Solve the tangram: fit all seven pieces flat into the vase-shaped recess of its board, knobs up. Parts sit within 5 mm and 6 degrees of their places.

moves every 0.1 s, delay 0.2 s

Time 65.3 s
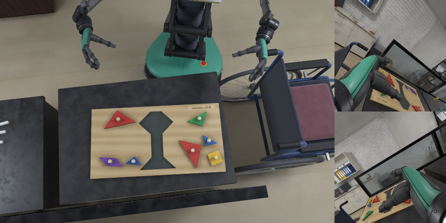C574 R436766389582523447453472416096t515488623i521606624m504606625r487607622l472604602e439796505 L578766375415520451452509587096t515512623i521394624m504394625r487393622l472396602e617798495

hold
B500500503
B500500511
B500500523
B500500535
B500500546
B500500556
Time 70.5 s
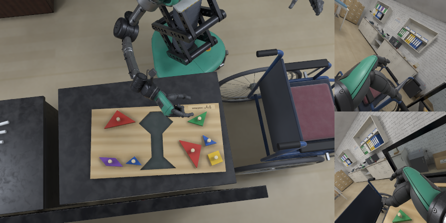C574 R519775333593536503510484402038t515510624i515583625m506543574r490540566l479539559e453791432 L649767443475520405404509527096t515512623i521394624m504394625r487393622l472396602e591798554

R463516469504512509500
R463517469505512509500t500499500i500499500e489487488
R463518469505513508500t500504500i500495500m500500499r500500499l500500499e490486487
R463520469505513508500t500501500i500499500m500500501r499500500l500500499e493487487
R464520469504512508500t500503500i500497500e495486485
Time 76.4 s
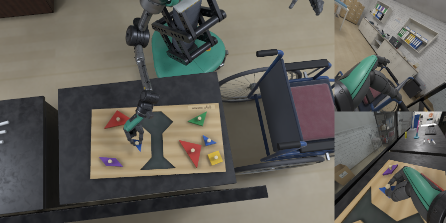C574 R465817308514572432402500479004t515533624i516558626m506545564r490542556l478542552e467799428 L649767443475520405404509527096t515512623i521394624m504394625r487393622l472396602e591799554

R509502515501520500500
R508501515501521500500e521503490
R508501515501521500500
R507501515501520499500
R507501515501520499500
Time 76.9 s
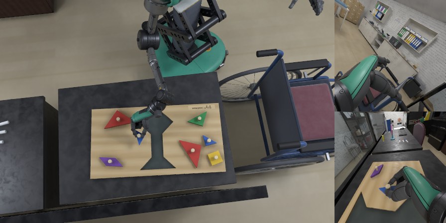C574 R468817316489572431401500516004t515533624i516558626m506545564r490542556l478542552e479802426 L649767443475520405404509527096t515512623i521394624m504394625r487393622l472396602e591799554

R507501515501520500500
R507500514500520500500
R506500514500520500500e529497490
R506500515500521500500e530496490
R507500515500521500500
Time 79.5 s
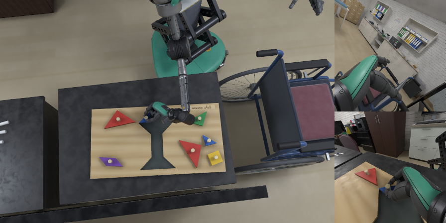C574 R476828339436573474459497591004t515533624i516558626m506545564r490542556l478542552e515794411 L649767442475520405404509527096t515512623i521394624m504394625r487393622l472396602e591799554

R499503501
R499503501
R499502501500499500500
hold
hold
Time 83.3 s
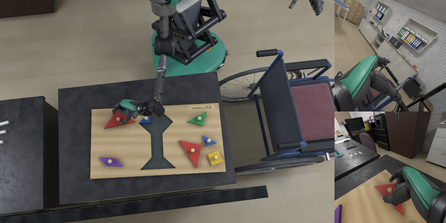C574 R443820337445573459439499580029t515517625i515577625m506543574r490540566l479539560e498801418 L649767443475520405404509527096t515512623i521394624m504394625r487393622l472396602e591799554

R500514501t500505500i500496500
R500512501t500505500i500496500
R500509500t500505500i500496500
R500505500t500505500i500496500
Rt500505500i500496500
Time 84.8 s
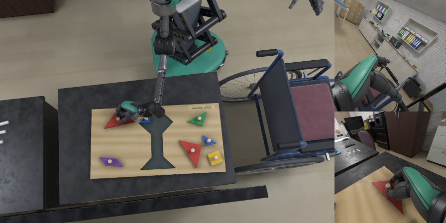C574 R443828337445573459439499580003t515535625i515562625m506543574r490540565l479539559e498802419 L649767442475520405404509527096t515512623i521394624m504394625r487393622l472396602e591799554

R508489493500489500500i501492498m500500497r500500497
R511492490500484500500m500500497l501501498
R513497488500482500500t501508498i501492498m500500497r500500497l500500498e493506515
R513499487500481500500t501509497i501491497m500500497l500500498e483506515
R513500487499480500500t502510497m500500497r500501497l500500498e474504515
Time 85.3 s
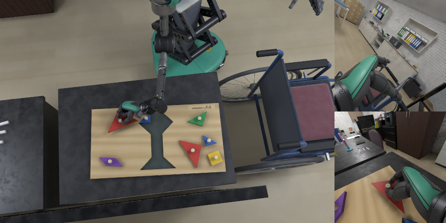C574 R447823333453573450426499568002t515535625i515561625m506544569r490540561l479540555e498803422 L649767442475520405404509527096t515512623i521394624m504394625r487393622l472396602e591799554

R513500487499480500500m500500497l500501498e477503515
R514500487500480500500m500500497e484502513
R513499486500480500500r499501498
R513499486500480500500
R513499486500480500500m500501499l500501499
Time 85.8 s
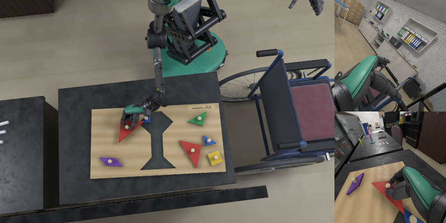C574 R455823326473573437408499538002t515535625i515561625m507544564r490541558l479540552e488805429 L649767443475520405404509527096t515512623i521394624m504394625r487393622l472396602e591799554

R513500486500480500500
R513500486499480500500
R513499486499480500500
R513499486500480500500
R513499486500480500500e481496502
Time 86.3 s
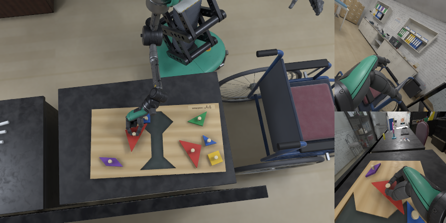C574 R463823318497573431400499503003t515535625i515561625m507545563r490542556l478541551e483805433 L649767443475520405404509527096t515512623i521394624m504394625r487393622l472396602e591799554

R512500486500480500500r500501500e480495500
R512500485500480500500e480494499
R513500485499480500500e481492496
R513499485499480500500
R513500485500480500500
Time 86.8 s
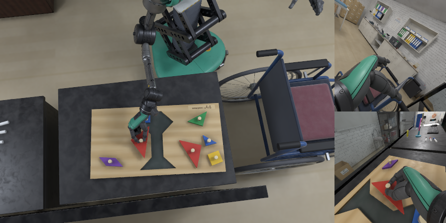C574 R470823310521573434405499468003t515535625i515561625m507545563r490542556l478541551e474803434 L649767443475520405404509527096t515512623i521394624m504394625r487393622l472396602e591799554

R513500485500481500500
R513500485500481500500
R513500484500480499500
R513500484501480499500
R513500484501480500500
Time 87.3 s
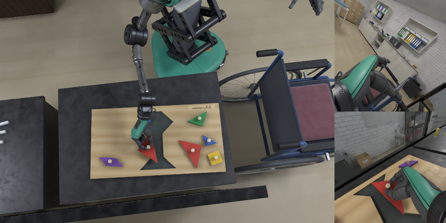C574 R478823303542572445422498438003t515535625i515561625m507545563r490543556l478541551e464798429 L649767442475520405404509527096t515512623i521394624m504394625r487393622l472396602e591799554

R513500484500480500500
R514500484500480500500
R514500485500480500500
R512500485500481500500
R509503486500484500500
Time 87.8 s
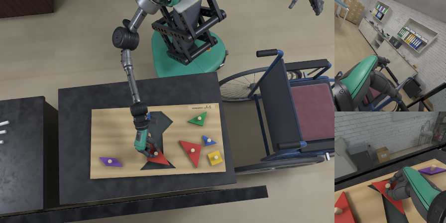C574 R487823295559572464449499414002t515535625i515561625m507545563r490543556l478541551e454786418 L649767443475520405404509527096t515512623i521394624m504394625r487393622l472396602e591799554

R507505488500488500500
R505505493500492500500e508495487
R502503497500496500500
R500501500
R500501501
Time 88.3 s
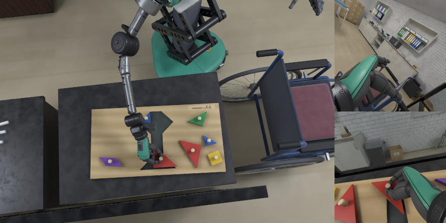C574 R491825290566572478469499405002t515535625i515561625m507545563r490543556l478541551e455778407 L649767442475520405404509527096t515512623i521394624m504394625r487393622l472396602e591799554

hold
hold
R498500498500501500500
R497501497
R497501497500501500500
R497501498500502500500
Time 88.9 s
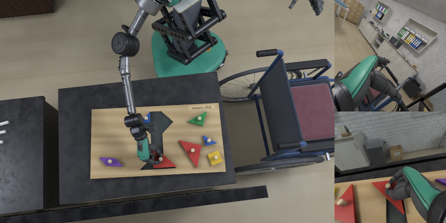C574 R491826289566572478469499405002t515535625i515561625m507545563r490543556l478541551e456778406 L649767442475520405404509527096t515512623i521394624m504394625r487393622l472396602e591799554

R497502499
R499503500
R500504500
R500504500
R500504500
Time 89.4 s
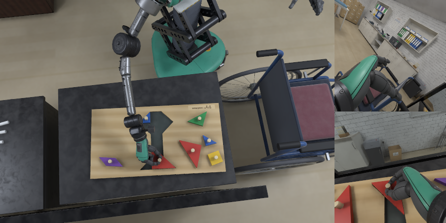C574 R490827289565572476467499406002t515535625i515561625m507545563r490543556l478541551e457778406 L649767443475520405404509527096t515512623i521394624m504394625r487393622l472396602e591799554

R500503499500499500500
R501502499
R501501499500499500500
hold
hold
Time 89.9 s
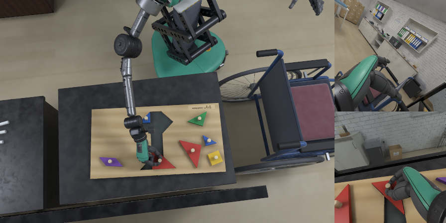C574 R490829288566572477468499405002t515535625i515561625m507545563r490543556l478541551e458779405 L649767442475520405404509527096t515512623i521394624m504394625r487393622l472396602e591799554

Rt500507498i501493498
Rt500502499i500498499
Rt500499500i500501500
Rt500499500i500501500
Rt500498500i500502500
Rt500498500i500502500
Rt500493500i499506500m500500502r500499501l500499501
Rt500488500i499511500m500499505r500499504l501498503
Rt500485500i500513500m500499504l501498505
Ri500509500m500499507r500499507l500499503
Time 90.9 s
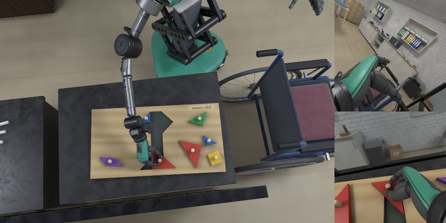C574 R490829288566572477468499405009t515531625i515565625m507545564r490542556l478541551e459779405 L649767442475520405404509527096t515512623i521394624m504394625r487393622l472396602e591799554

Rt500494500i500504500m500500506l500500502
Rm500500506r500499505l500500502
Rr500500502
Rr500500502
R500499500l500500502
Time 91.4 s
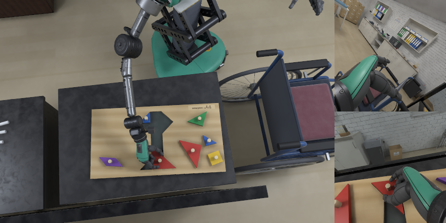C574 R490829288566572477468499405029t515517625i515577625m507543573r490540564l478539556e459779405 L649767442475520405404509527096t515512623i521394624m504394625r487393622l472396602e591799554

R499495500
R497490500500501500500
R487482501500505500500l501500501
R476477501500509500500
R463477501500513500500
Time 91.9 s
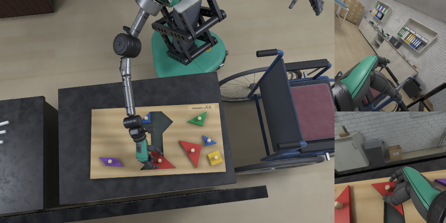C574 R489827288565572477467499406029t515516625i515577625m507543574r490540566l478539559e458778405 L649767442475520405404509527096t515512623i521394624m504394625r487393622l472396602e591799554

R455483500500516499500
R450491500500518499500
R449497500500518499500
R448500500500519499500
R448501500500519500500
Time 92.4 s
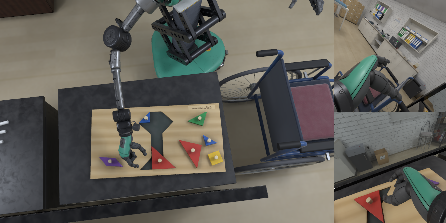C574 R467818288557571460444499417029t515516625i515577625m507543574r490540566l479539559e448773411 L649767443475520405404509527096t515512623i521394624m504394625r487393622l472396602e591799554

R449501500500519500500
R452501500500518500500
R459504500500515500500
R469506499500512500500
R482505499500508500500
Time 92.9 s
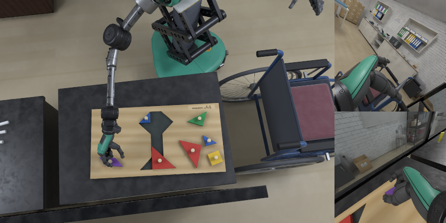C574 R441818287543571444421500439029t515516625i515577625m507543574r490540566l479539559e447775413 L649767443475520405404509527096t515512623i521394624m504394625r487393622l472396602e591799554

R492504500
R497502500
hold
hold
hold
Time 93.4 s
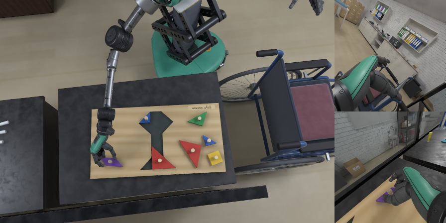C574 R434820287537571440415500447029t515516625i515577625m507543574r490540566l479539559e449776412 L649767443475520405404509527096t515512623i521394624m504394625r487393622l472396602e591799554

R501504502t500506500i500495500
R502509504
R501513504499500500500t500506500i500495500
R501513502t500505500i500495500
R501512501t500505500i500495500
R500509501t500506500i500495500
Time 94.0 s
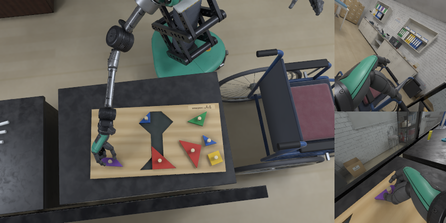C574 R434824288537571440415499447021t515522625i515572625m507543574r490540566l479539559e450778413 L649767443475520405404509527096t515512623i521394624m504394625r487393622l472396602e591799554

R500504500t500506500i500495500
R500501500t500506499i500495500
Rt500505500i500495500
Rt500505500i501495500
Rt500504500i501495500
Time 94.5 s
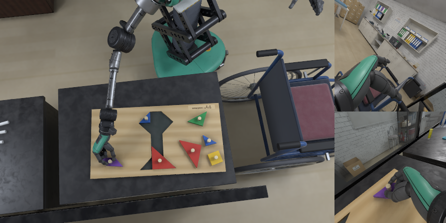C574 R434827288537570440415499447009t515531625i515564625m507543574r490540566l479539559e451779413 L649767443475520405404509527096t515512623i521394624m504394625r487393622l472396602e591799554

Rt500505500i501495500
Rt500503499i500497499
Rt501507497i501493497m500500498r500500498l500500499
R500499500t501508497i501493497m500500497r500500497l500500497e497497500
R501495500500501500500t501509498i501492498
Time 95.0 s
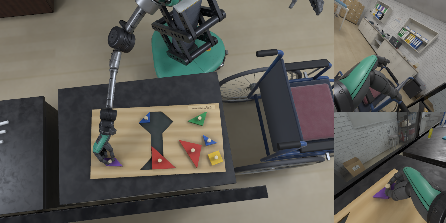C574 R434827288537570440415499447004t515534625i516561626m507544574r490540566l479539559e451779413 L649767443475520405404509527096t515512623i521394624m504394625r487393622l472396602e591799554

R504489502500502500500t501509498m500500497r500500497
R515482506500505499500i501492498m500500497r500500497l501501498
R526477510500509500500i501491497m500500497l501501498
R538478515500514500500m500500497r500500497l501501498
R546484518499518500500m500500497l500500498e524528513
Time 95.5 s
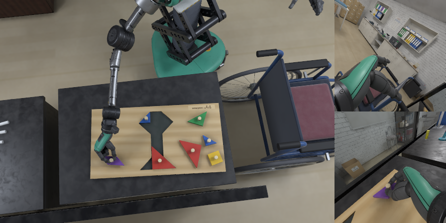C574 R438822290535570438413500451002t515535624i515560626m507544570r490540562l479540555e450780415 L649766442475520405404509527096t515512623i521394624m504394625r487393622l472396602e591799554

R551491520499519500500m500500497r500500497l500500498e530527508
R552496520499520500500e534524503
R553499520499520499500m500500497r500501497l500501498e538521498
R553499519499520499500e539517494
R553502519500519500500e541513492
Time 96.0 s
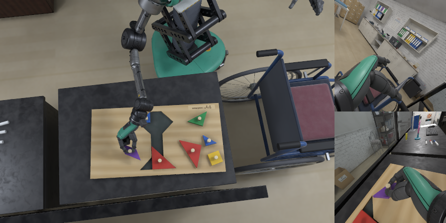C574 R461817299513570430402499481002t515535625i516560625m507544566r490540558l479540553e462793421 L649767442475520405404509527096t515512623i521394624m504394625r487393622l472396602e591799554

R551507518500518500500m500501498r499501499l500501499e542510491
R543513514500515500500e537506493
R532516511500511500500
R518514506500506500500t500509497r500502499
R508509503500503500500
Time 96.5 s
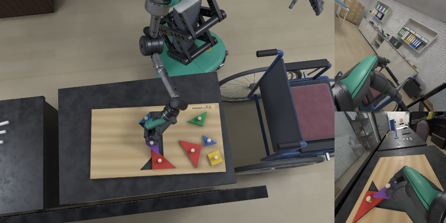C574 R484820308491570429401499512003t515535625i516560625m507545562r490542556l478542551e482800418 L649767443475520405404509527096t515512623i521394624m504394625r487393622l472396602e591799554

R502504501
R501501500
hold
hold
R501501499
R501501497500501500500
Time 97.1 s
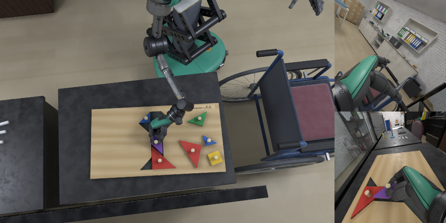C574 R487824309488570429401499516003t515535624i516560625m507545562r490543556l478542551e487800417 L649767443475520405404509527096t515512623i521394624m504394625r487393622l472396602e591799554

R502503496
R501506497501501501500
R501506499
R500504499
R500504500
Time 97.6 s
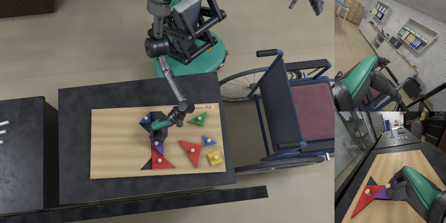C574 R488826308487570430402498517003t515535624i516560625m507545562r490543556l478542551e489800416 L649767442475520405404509527096t515512623i521394624m504394625r487393622l472396602e591799554

R500505500
R500507500
R500507499
R500505499500499500500
R499503498
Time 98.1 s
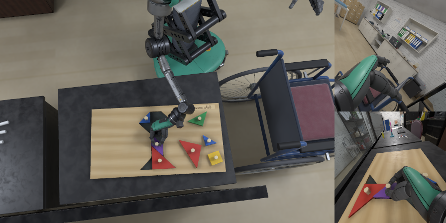C574 R488829308486570430401498517003t515535624i516560625m507545562r490543556l478542551e489800416 L649767443475520405404509527096t515512623i521394624m504394625r487393622l472396602e591799554

R499501499500499500500t502509497
hold
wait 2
Rt501504499i501496499
Rt500501500i500500501
Rt500499500i500501500
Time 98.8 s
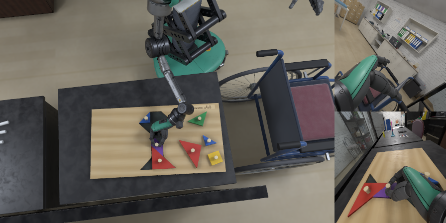C574 R488830307487570430401498516004t515534624i516561626m507545562r490543556l478542551e489800416 L649767443475520405404509527096t515512623i521394624m504394625r487393622l472396602e591799554

Rt500498500i500501500
Rt500498500i500502499
Rt500497500i499503500
Rt500491500i499508500m500499504r500498504l500499503
Rt500486500i500513500
Rt500487500m499499508r500498507l501498506
Ri500507500r500500504l500499503
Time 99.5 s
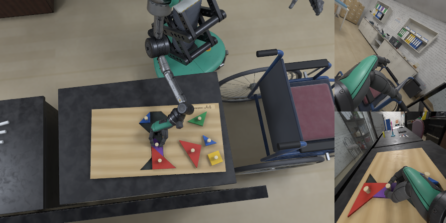C574 R488830307487570430401498516010t515530624i515565626m507545563r490543556l478542551e489800416 L649767443475520405404509527096t515512623i521394624m504394625r487393622l472396602e591799554

Ri500503500m499500506r500500504
Rm500500504r500500502l500500502
Rm500500503r500500502
Rr500500502
R500497500m500500501l500500502
R501494500r500499501
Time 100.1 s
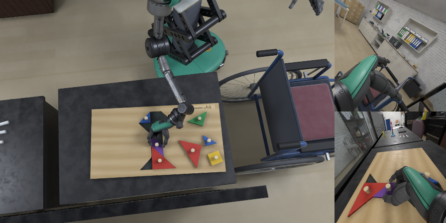C574 R488830307487570430401498516028t515517624i515577626m506543573r490541564l478540557e489800416 L649767443475520405404509527096t515512623i521394624m504394625r487393622l472396602e591799554

R505486501r500499501l501500501
R513478501l501499501
R525472502500501500500
R537470503
R545474504500502499500e524494488
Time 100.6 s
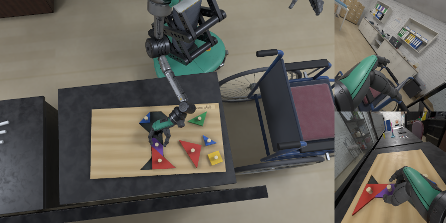C574 R490825307488570430401498516028t515517624i515577626m506543574r490540566l479540559e490799415 L649767442475520405404509527096t515512623i521394624m504394625r487393622l472396602e591799554

R549482505
R550490505501502499500
R550495504
R550498504500501500500
R551500504500501500500
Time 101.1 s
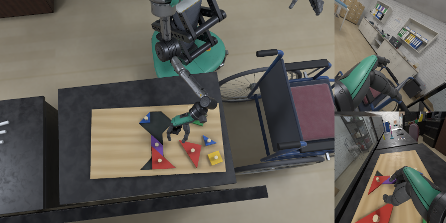C574 R513814310486571431402499518028t515517624i515577626m506543574r490540566l479539560e503797410 L649767442475520405404509527096t515512623i521394624m504394625r487393622l472396602e591799554

R550502504500502499500
R547506504
R540511504501501500500
R531514503
R520513502
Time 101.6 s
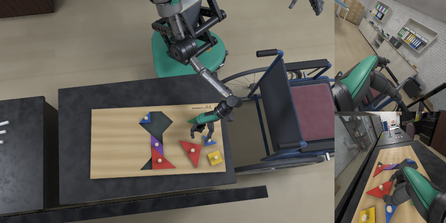C574 R538815312485571431402499521028t515517624i515577626m506543574r490540566l479539560e522789407 L649767443475520405404509527096t515512623i521394624m504394625r487393622l472396602e591799554

R510510501500500499500
R503505500
hold
hold
R500500500
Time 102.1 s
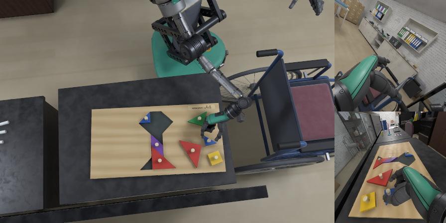C574 R548820313484571432402499522028t515517624i515577626m506543574r490540566l479539560e529784406 L649767442475520405404509527096t515512623i521394624m504394625r487393622l472396602e591799554

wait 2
R500504498t500505500i500495500
R500509497
R500513497t500505500i500495500
R500514498t500504500i500495500
R500512498t500504500i500495500
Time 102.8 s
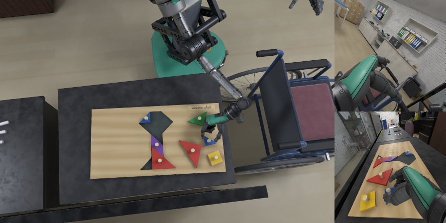C574 R548822312484571432402499522024t515520624i515573626m506543574r490540566l479539560e530783405 L649767443475520405404509527096t515512623i521394624m504394625r487393622l472396602e591799554

R500509499t500504500i500494500
R500505500t500504500i500494500
Rt500504500i500494500
Rt500505500i500494500
Rt500505500i500494500
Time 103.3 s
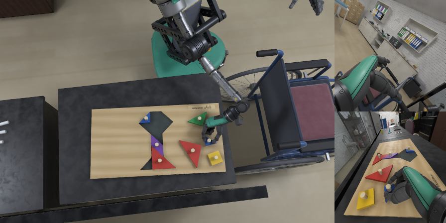C574 R548828312484571432402499522014t515526625i516566626m506543574r490540566l479539560e531781404 L649767442475520405404509527096t515512623i521394624m504394625r487393622l472396602e591799554

Rt500505500i501494500
Rt500505500i501494500
Rt500501499i500497499
Rt500505498i500494497m500500499r500500499l500500499
R500499500t501507498i501493497m500500497r500500497l501500497
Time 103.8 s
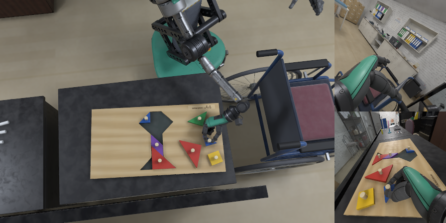C574 R548828312484572432402500522005t515531625i516559626m506543574r490540566l479539560e531781404 L649767443475520405404509527096t515512623i521394624m504394625r487393622l472396602e591799554

R500495500
R498489499500499500500t501508498m500500497r500500497
R491480497500496500500t500507498m500500497r500500497l500500497
R483474494500492500500i501493498m500500497
R474474491500487500500m500500497r500500497
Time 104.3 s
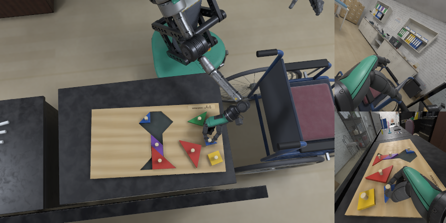C574 R548826311485572432402500521004t515532624i516558625m506544571r490540563l479539557e530782405 L649767442475520405404509527096t515512623i521394624m504394625r487393622l472396602e591799554

R468478489500483500500m500500497r500501497l500501498e456524506
R464487487500482501500t501507498i501493498m500500497e449520504
R464494486500481500500m500500497e449515505
R464499486500481500500r500501498l500501499e452512507
R464499486500481500500m500501498l500501499e453508508
